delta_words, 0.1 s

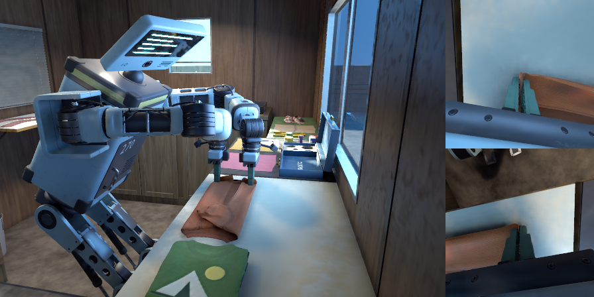R -24 439 1149, -1 100 -5, 21 5 98, 4. L 105 440 1116, -1 100 -5, -22 -5 -97, 6. Base. Camera 1256, 0 27 96, 100 1 0

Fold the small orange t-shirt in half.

R left 1 up 4 near 2 tipaway 0 close 3 L left 1 up 3 near 2 tipaway 0 open 1
